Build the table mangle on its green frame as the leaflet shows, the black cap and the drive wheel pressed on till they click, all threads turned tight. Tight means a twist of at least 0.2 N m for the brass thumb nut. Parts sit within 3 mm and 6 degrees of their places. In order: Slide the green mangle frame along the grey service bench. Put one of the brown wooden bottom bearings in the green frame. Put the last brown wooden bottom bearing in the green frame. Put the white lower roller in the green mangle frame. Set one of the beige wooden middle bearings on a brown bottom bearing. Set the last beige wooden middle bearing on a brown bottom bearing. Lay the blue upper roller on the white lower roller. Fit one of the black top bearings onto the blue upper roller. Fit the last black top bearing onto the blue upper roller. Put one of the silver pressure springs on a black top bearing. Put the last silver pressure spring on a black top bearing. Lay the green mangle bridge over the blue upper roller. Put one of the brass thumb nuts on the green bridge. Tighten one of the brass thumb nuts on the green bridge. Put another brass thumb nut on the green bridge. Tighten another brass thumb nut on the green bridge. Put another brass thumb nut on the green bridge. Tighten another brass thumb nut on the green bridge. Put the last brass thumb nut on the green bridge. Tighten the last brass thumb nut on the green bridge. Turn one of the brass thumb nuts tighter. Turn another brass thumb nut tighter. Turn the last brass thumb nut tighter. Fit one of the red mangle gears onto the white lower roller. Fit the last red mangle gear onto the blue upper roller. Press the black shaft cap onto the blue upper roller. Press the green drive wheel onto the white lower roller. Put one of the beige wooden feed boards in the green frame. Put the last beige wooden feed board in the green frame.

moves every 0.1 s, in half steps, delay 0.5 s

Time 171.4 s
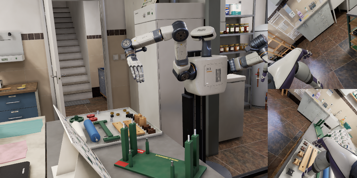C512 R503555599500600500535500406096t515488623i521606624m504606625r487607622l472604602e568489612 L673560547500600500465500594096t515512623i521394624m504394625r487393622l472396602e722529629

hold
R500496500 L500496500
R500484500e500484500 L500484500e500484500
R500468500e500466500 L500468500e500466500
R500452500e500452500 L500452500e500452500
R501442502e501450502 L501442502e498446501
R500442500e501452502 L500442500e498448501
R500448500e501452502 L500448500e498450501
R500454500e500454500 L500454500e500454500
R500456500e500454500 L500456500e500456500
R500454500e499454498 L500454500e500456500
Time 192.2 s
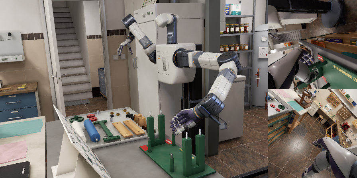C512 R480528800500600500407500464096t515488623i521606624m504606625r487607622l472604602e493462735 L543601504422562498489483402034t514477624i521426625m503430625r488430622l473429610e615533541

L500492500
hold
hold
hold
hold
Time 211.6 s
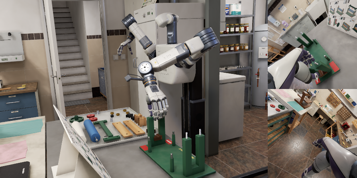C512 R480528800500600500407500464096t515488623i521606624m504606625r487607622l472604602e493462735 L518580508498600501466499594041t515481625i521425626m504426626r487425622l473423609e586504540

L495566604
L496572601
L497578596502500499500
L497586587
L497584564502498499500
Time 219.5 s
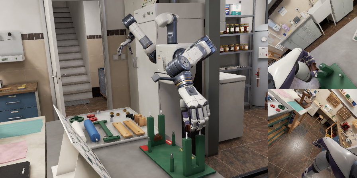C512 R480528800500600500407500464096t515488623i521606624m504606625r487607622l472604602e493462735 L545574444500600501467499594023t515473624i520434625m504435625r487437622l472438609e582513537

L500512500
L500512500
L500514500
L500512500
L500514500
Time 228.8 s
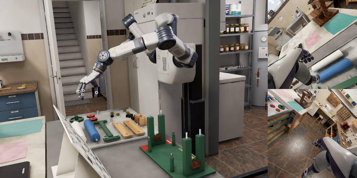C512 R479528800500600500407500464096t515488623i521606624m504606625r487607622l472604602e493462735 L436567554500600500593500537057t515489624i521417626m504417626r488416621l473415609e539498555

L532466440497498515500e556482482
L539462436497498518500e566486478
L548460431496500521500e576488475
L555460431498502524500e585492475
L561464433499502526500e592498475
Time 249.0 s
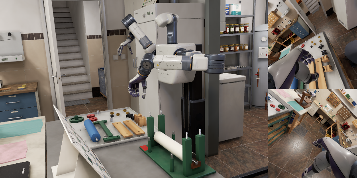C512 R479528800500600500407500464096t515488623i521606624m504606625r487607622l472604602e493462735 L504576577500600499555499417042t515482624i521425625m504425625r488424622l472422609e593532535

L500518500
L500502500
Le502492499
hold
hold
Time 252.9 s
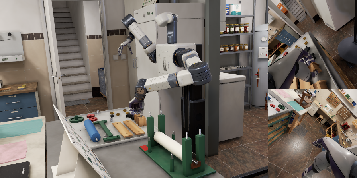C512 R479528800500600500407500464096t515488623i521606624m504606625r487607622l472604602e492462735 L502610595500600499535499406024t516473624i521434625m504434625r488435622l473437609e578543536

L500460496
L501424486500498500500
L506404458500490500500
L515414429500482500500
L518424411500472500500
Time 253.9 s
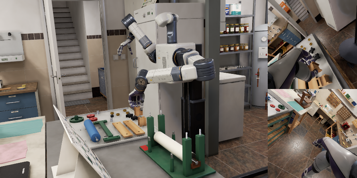C512 R479528800500600500407500464096t515488623i521606624m504606625r487607622l472604602e492462735 L503595588500600499540499408023t516472624i521433625m504434625r487435622l473437609e585537535

L509468444500456500500
L510470448500458500500
L510474453500458500500
L506476455498458501500
L507478457497456499500
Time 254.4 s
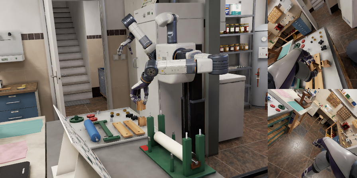C512 R479528800500600500407500464096t515488623i521606624m504606625r487607622l472604602e492462735 L507582568500600500567500426023t516472624i521433625m504434625r487435622l473437609e601532537

L508478458499456498500e524502509
L508480461500458500500e520504507
L508482461500458500500e519502505
L506482462498456501500t500478493r501505498e516498504
L507484464500456500500e516498504
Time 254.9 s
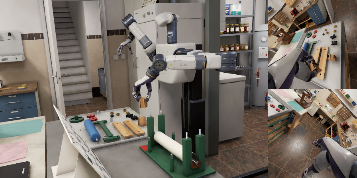C512 R479528800500600500407500464096t515488623i521606624m504606625r487607622l472604602e492462735 L509575556500600500589500454023t516472624i521433625m504434625r487435622l473437609e610530540

L507484464500456500500e512500505
L506486466500458500500t499478493r501503499e506500503
L504486467498458501500
L504486467498458501500
L506488466500456500500
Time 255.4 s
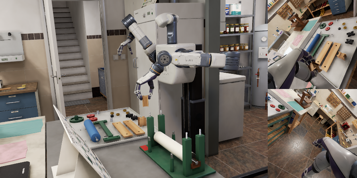C512 R479528800500600500407500464096t515488623i521606624m504606625r487607622l472604602e493463735 L511570546500600500599500489023t516472624i521433625m504434625r487435622l473437609e616530541

L507488468500456500500
L505488469500456500500
L505488472500458500500
L504490470499458498500
L505490469499458498500
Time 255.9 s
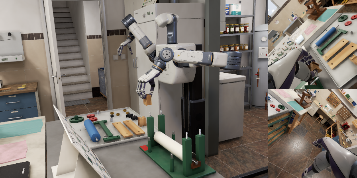C512 R479528800500600500407500464096t515488623i521606624m504606625r487607622l472604602e493463735 L512567538500600500597500524023t515472624i521434625m504434625r488435622l473437609e617530542

L505490469497456499500
L505492472498456501500
L504492475500456500500
L506492474500458500500
L505492472500458500500
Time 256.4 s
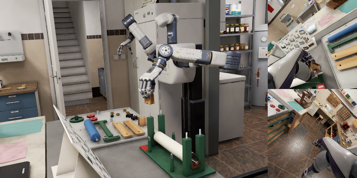C512 R479528800500600500407500464096t515488623i521606624m504606625r487607622l472604602e493463735 L513564531500600500582500557023t515472624i521434625m504434625r488435622l473437609e616530542

L505492472500458500500
L504494475500456500500
L504494475499456498500
L504494475499458498500
L504494475499458498500
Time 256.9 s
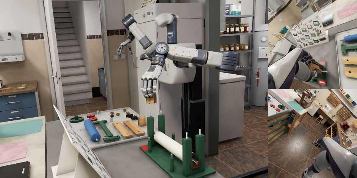C512 R479528800500600500407500464096t515488623i521606624m504606625r487607622l472604602e493463735 L515562524500600500556500583023t515472624i521434625m504434625r488435622l473437609e611530540

L505494476500458500500e464496493
Re498496501 L505494476500456500500e466494492
L504494475500456500500
L504496475500456500500t501478493
L505502476500458500500
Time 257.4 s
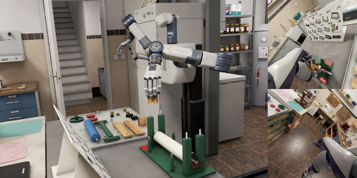C512 R479528800500600500407500464096t515488623i521606624m504606625r487607622l472604602e493463735 L516560517500600500523500597023t515472624i521434625m504434625r488435622l473437609e603531537

L503512477499460498500
L503532485499472498500
L502548492499484498500
L502540496
hold
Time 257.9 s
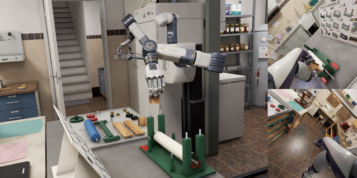C512 R479528800500600500407500464096t515488623i521606624m504606625r487607622l472604602e492462735 L517559511500600500487500599023t515472624i521434625m504434625r488435622l473437609e595530536

L500502500
hold
hold
hold
hold
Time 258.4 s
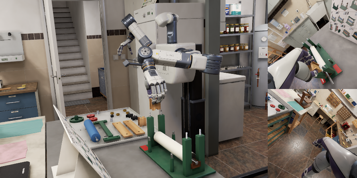C512 R479528800500600500407500464096t515488623i521606624m504606625r487607622l472604602e492462735 L517565508501600500467501594023t516472624i521434625m504434625r488435622l473437609e591532535

L500504500500498500500
L499510498
L499514498
L500514500
L500512500
L500512500
L500512500
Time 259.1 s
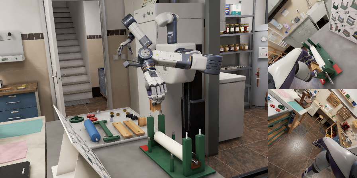C512 R479528800500600500407500464096t515488623i521606624m504606625r487607622l472604602e492462735 L517567508501600499467501594023t516472624i521434625m504434625r488435622l473437609e591532535

L500512500501500502500
L500512500
L502514499
L502514499
L500512500
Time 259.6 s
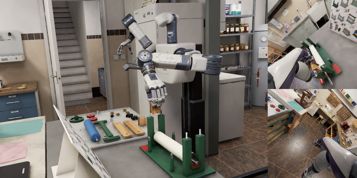C512 R479528800500600500407500464096t515488623i521606624m504606625r487607622l472604602e492462735 L517570508501600499466501594023t516472624i521434625m504434625r488435622l473437609e591533535

L500512500
L500512500
L500514500
L500512500
L500510500
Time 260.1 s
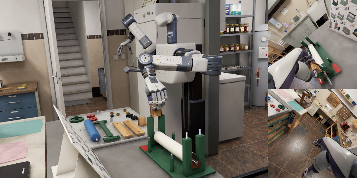C512 R479528800500600500407500464096t515488623i521606624m504606625r487607622l472604602e492462735 L517573508500600500466500594023t516472624i521434625m504434625r488435622l473437609e592533535

hold
hold
hold
L498526501
L498554501
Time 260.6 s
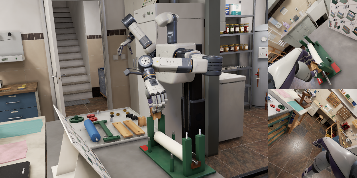C512 R479528800500600500407500464096t515488623i521606624m504606625r487607622l472604602e492462735 L517576508500600500466500594023t516472624i521434625m504434625r488435621l473437609e592534535

L500576500e497508499
L499578498e497506499
L497570499
L498560501
L498538501
hold
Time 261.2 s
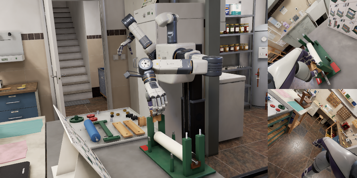C512 R480528800500600500407500464096t515488623i521606624m504606625r487607622l472604602e492462735 L517581508500600500466500594023t516472624i521434625m504434625r488435621l473437609e592535535

hold
hold
Lt501484495i499510497m500504499r500503499
Lt500495499i500504499m500501500r500501500
Lt500501500i500499500m500499500r500499500l500499500
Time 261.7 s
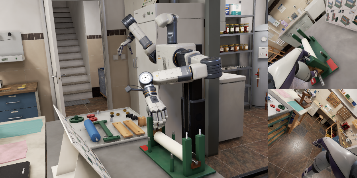C512 R480528800500600500407500464096t515488623i521606624m504606625r487607622l472604602e493463735 L517596508500600500466500594023t515472624i521434625m504434625r488435621l473437609e591536535

Lt500503500i500497500m500497500r500497500l500496500
Lt500504500i500495500m500495500r500495500l500494500
L500502500t500508500i500492500m500492500r500491500l500489500
Lt500506500i500495500m500495500l500490500
Lt500503500
L500494500r499499500
L500460500
L500420500
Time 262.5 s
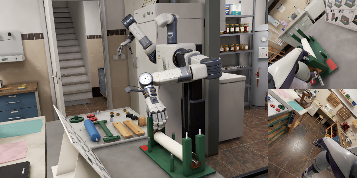C512 R479528800500600500407500464096t515488623i521606624m504606625r487607622l472604602e493463735 L517597508500600500466500594030t515476624i521430625m504431625r488432622l473433609e591537535

L500390500
L501384502500502500500t500501500i500499500m500499500r500499500l500499500
L499398510500510500500
L497422518499522498500
L494456526499534498500
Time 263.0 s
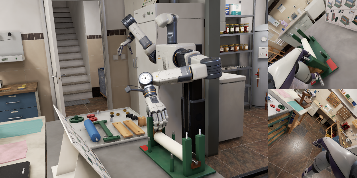C512 R479528800500600500407500464096t515488623i521606624m504606625r487607622l472604602e493463735 L517595508500600500466500594040t515481624i521425625m504426625r487425622l473423609e591536535

L495480531500540500500
L494496534500544500500
L495502535500544500500
L495504535500544500500
L494502534501542502500
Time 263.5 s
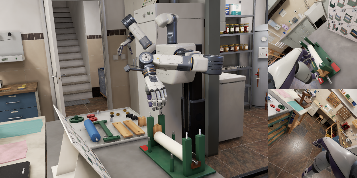C512 R479528800500600500407500464096t515488623i521606624m504606625r487607622l472604602e493463735 L517571509500600500473500596042t515481624i521425625m504425625r487424622l473422609e593532535

L494502534501542502500
L492502534500542500500
L494504534500542500500
L494504534500544500500
L494504534500544500500
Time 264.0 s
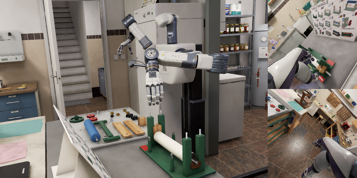C512 R479528800500600500407500464096t515488623i521606624m504606625r487607622l472604602e493463735 L516568517500600499507501600042t515481624i521424625m504425625r487424622l473422609e600532537

L494504534500542500500
L494504534501542502500
L494506534503542501500
L494506534502544499500
L492508534500544500500
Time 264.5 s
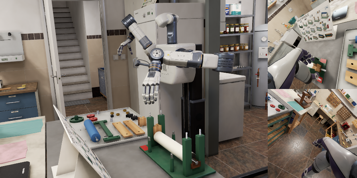C512 R479528800500600500407500464096t515488623i521606624m504606625r487607622l472604602e493463735 L514569525500600499542501591042t515481624i521424625m504425625r487424622l473422609e607531539

L494508534500542500500
L494508534500540500500
L496504521501526502500
L499502510501512502500
hold
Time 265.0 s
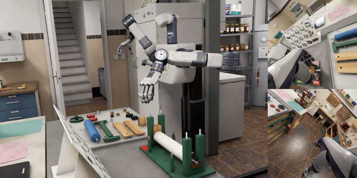C512 R479528800500600500407500464096t515488623i521606624m504606625r487607622l472604602e493463735 L512570534500600500571500570042t515481624i521424625m504425625r487424622l473422609e613530540

hold
hold
L497502511500516500500
L495506524500532500500
L494508534500542500500
